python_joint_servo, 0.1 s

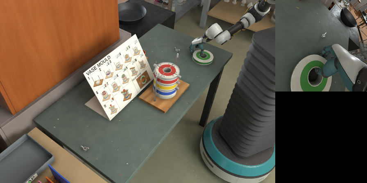R joints -31 32 113 -2 -72 80, 246 -422 19, -7 12 -99, 49 -86 -14, 38, tips 15 20 124, 24 73 125, 6 74 125, -10 41 57, -22 42 51. Torso joints 444. Base. Camera 1175 745 1148, -27 -64 -72, -92 39 0
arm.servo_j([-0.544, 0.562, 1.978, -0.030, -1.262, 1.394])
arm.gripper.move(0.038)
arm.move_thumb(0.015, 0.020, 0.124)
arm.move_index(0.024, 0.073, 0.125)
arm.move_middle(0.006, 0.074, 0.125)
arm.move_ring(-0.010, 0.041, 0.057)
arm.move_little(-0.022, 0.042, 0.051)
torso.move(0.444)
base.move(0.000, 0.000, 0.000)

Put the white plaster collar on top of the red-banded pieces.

arm.servo_j([-0.548, 0.572, 1.987, -0.022, -1.268, 1.399])
arm.gripper.move(0.023)
arm.move_thumb(0.017, 0.051, 0.115)
arm.move_index(0.022, 0.058, 0.121)
arm.move_middle(0.005, 0.058, 0.120)
arm.move_ring(-0.010, 0.043, 0.056)
arm.move_little(-0.021, 0.041, 0.051)
